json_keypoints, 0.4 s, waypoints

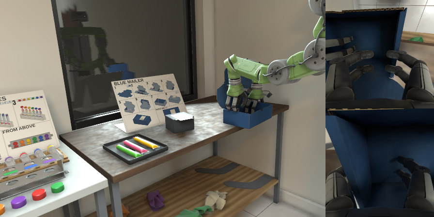R 565 -184 18, 4 3 -100, -5 100 2, 81, tips 18 -49 146, 18 47 147, -18 50 147, -18 -49 147. L 561 -4 86, 8 -25 -96, -3 97 -25, 25, tips 19 21 132, 18 -20 131, -18 -21 130, -18 21 131. Base. Camera -193 1085 426, 77 -59 -24, -62 -78 -7
{"right": {"points": [560.4, -186.7, 138.1, 567.9, -233.8, 17.0, 562.4, -133.2, 19.5], "thumb": [18.0, -49.5, 146.4], "index": [18.4, 47.4, 147.3], "middle": [-18.4, 49.8, 146.9], "ring": [-18.4, -49.1, 146.7]}, "left": {"points": [551.4, 26.0, 201.6, 560.3, 17.9, 80.1, 561.9, -26.0, 91.6], "thumb": [18.8, 21.0, 131.9], "index": [18.4, -20.4, 130.5], "middle": [-18.4, -20.8, 130.3], "ring": [-18.4, 20.8, 131.2]}, "base": [0.0, 0.0, 0.000]}

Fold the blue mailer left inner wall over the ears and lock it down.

{"right": {"points": [559.6, -189.5, 160.6, 566.7, -224.0, 40.1, 562.5, -150.8, 41.2], "thumb": [18.0, -38.4, 139.3], "index": [18.4, 30.2, 130.1], "middle": [-18.4, 29.1, 130.2], "ring": [-18.4, -42.8, 144.1]}, "left": {"points": [531.5, 39.4, 199.3, 539.6, 47.1, 77.0, 542.4, -4.0, 84.9], "thumb": [17.7, 27.9, 134.7], "index": [18.4, -20.3, 130.6], "middle": [-18.4, -21.1, 129.9], "ring": [-18.4, 21.4, 131.9]}, "base": [0.0, -0.1, 0.000]}
